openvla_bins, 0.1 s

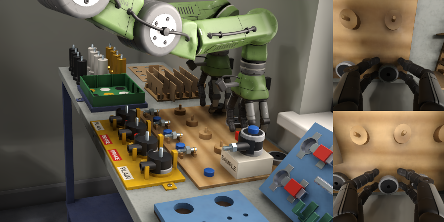R 194 48 1075, -5 93 36, -35 -35 87, 39, tips 18 -28 146, 18 27 146, -18 31 147, -18 -31 147. L 132 -18 1238, -5 93 36, -35 -35 87, 38, tips 18 27 146, 18 -27 147, -18 -31 147, -18 31 147. Base. Camera 442, 5 -93 -36

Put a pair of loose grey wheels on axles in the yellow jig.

121 117 121 128 128 128 81 128 128 128 128 128 128 128 127 128 128 129 128 121 117 119 128 128 128 80 128 128 128 128 128 128 128 128 128 128 128 128 128 128 128
